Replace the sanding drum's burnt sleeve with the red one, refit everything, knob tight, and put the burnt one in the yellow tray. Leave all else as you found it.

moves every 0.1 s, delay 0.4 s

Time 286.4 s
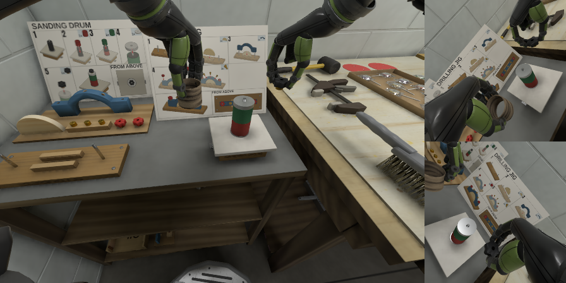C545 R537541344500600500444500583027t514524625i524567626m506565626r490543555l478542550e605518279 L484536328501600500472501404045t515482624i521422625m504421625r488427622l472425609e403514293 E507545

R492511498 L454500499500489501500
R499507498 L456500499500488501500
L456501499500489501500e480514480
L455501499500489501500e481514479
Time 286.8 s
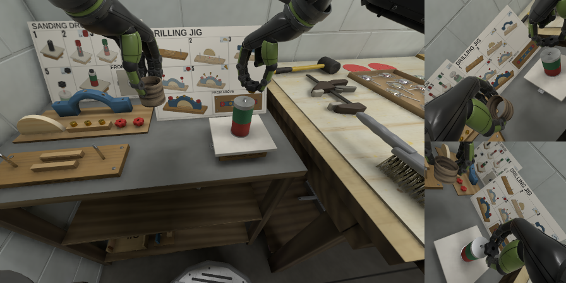C545 R523543342500600500435500576027t514524625i524567626m506565626r490543555l478542550e599517283 L464536328501600500488501401045t515482624i521422625m504421625r488427622l472425609e391520285 E507545

L457501499500489501500
L466501499500491500500
L476500499500494500500
L488499499
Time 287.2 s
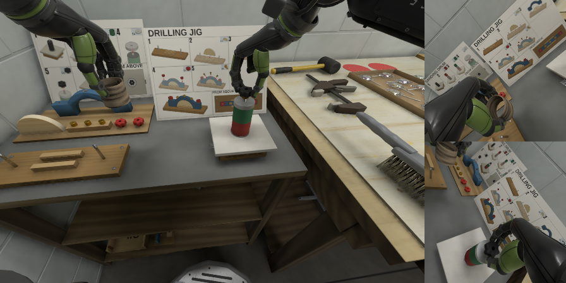C545 R521546342500600500434500575027t514524625i524567626m506565626r490543555l478542550e599517284 L444537328500600500505500400045t515482624i521422625m504421625r488427622l472425609e382527276 E507545

Rt503516496
L501498499500500501500
hold
hold
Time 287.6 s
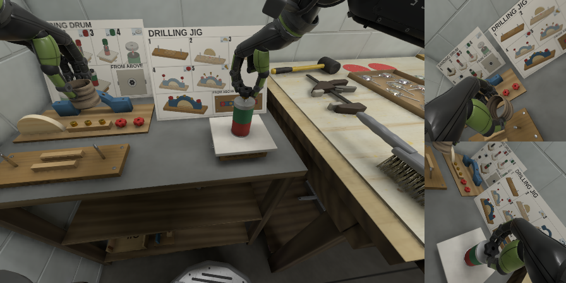C545 R521546342500600500434500575027t514524625i524567626m506565626r490543555l478542550e599517284 L430538328501600500516500401045t515482624i521422625m504421625r488427622l472425609e378531272 E507545

L501499499
L502499499
R502499499t501515496 L503499499
hold
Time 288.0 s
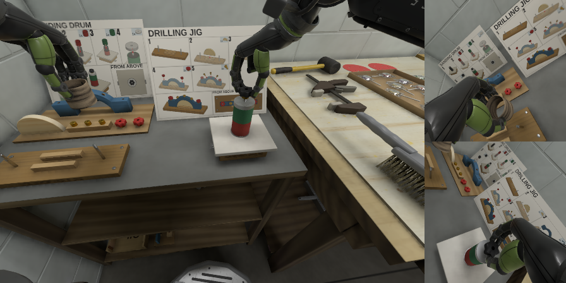C545 R521546342500600500434500575027t515524625i524567626m506565626r490543555l478542550e599517284 L430538328500600500516500401045t515482624i521422625m504421625r488427622l472425609e378531272 E507545

R502499499
hold
hold
R501500500
R501502502
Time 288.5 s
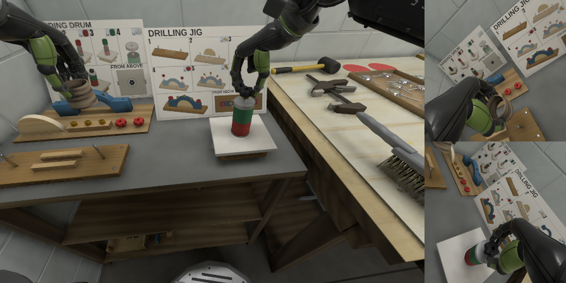C545 R522546342500600500434500575027t515524624i524567626m506565626r490543555l478542550e599517284 L430538328500600500516500401045t515482624i521422625m504421625r488427622l472425609e378531272 E507545

R501504501
R501504500
R501505499
R501506499500503500500 Lt502487498m500504499
R501506498500521499500
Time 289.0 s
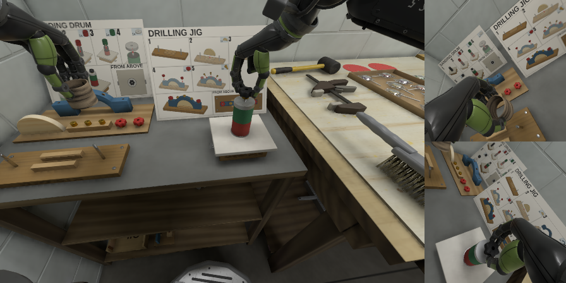C545 R522547343500600500434500575027t514524624i524567626m506565626r490543555l478542550e599518284 L430538328500600500516500401045t515482624i521422625m504421625r488427622l472425609e378531272 E507545

R501505497500541499500
R500501498501551500500t504515497i499492498
R500501498500554500500e465466494
R500501498500555500500
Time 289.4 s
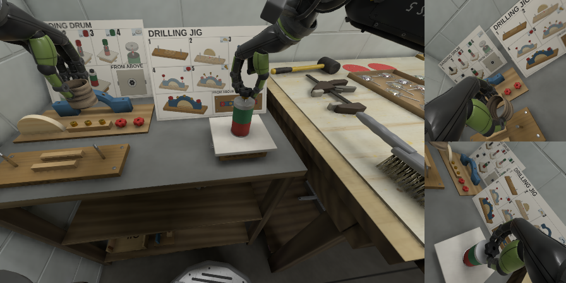C544 R522548343500600500444500583026t513524624i524566625m506564625r490543555l478542550e599516283 L430538328500600500516500401045t516482624i521421625m504421625r488427622l472425609e378531272 E507545

R500501498500555499500t506515497
R499501498500555499500
R499500499501552499500e447488506
R499498499501534499500
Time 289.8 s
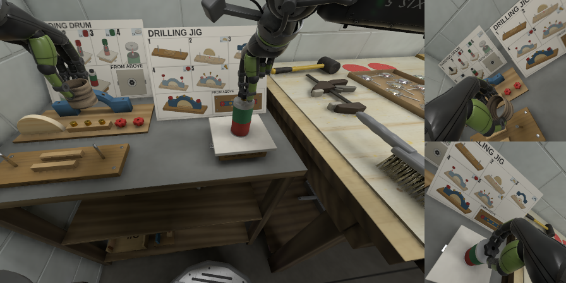C544 R522548342499600500517500598026t512524624i524566625m506564625r490543555l478542550e586503281 L430538328500600500516500401045t516482624i521421625m504421625r488427622l472425609e378531273 E507545

R499496500500514500500
R500496500t507516497
Lt500487498m500504500
hold
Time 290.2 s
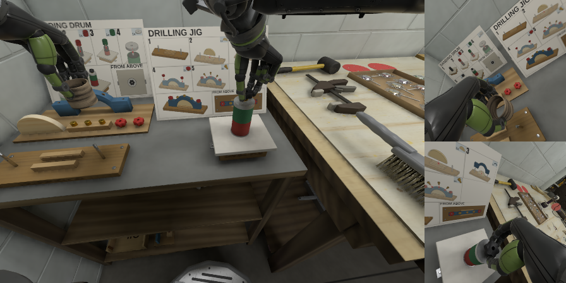C544 R522548342500600500576500565026t512524624i524567626m506564625r490543555l478542550e567497282 L430538328500600500516500401045t516482624i521421625m504421625r488427622l472425609e379531272 E507545

hold
R505498511501497500500t504508499i499495499m500497499
R509500521501494500500t500501500i500499500m500499500
R510500524501494500500t501501499i501504500m500503500
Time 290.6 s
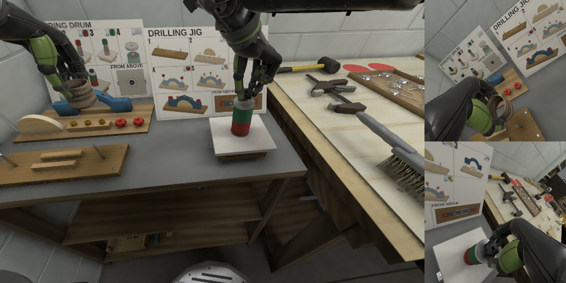C544 R522548341500600500577500563026t513525625i524567626m506565626r490543555l478542550e566497282 L430538328500600500516500401045t515482624i521421625m503421626r488427622l472425609e378531272 E507545

R511501520501494500500t502505499i501508501m500506501
R514501515500493500500t502506499i500511500m500512500r500499502l500499501
R517501509500493500500t501510499i499509500m500511500r500498504l500499503
R518501503501493500500t497515499r500498507l501498506
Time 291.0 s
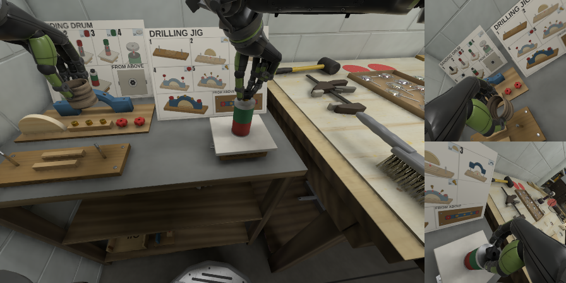C544 R523548347500600500573500569041t511509625i524566625m506564625r490543555l478542550e568499285 L430538328500600501516500401045t515482624i521421625m503421626r488427622l472425609e379531273 E507545

R518500497501493499500t492519499l501500504
R516500491500492499500t490517499l501500502
R512501485499492499500t485508499r500500502l500500502
R502501483500491500500t485498500r500500502
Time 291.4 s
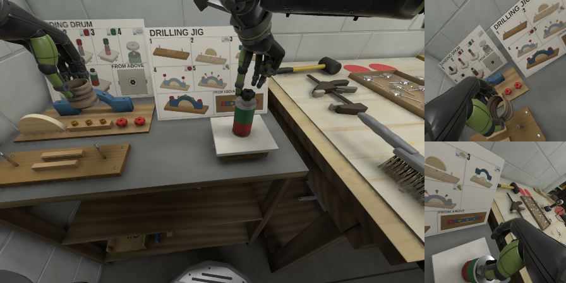C545 R527548351499600500565500576056t527506624i524577626m506577626r490541560l478540554e573501284 L431538328500600500516500401045t515482624i521421625m503421626r488427622l472425609e380530272 E507545

R494500486500491500500t487493501r500500502
R489499492500492499500t492492501r500500502l500500502
R488499496500493499500t500493501
R487500500500493500500t506494502l501500501
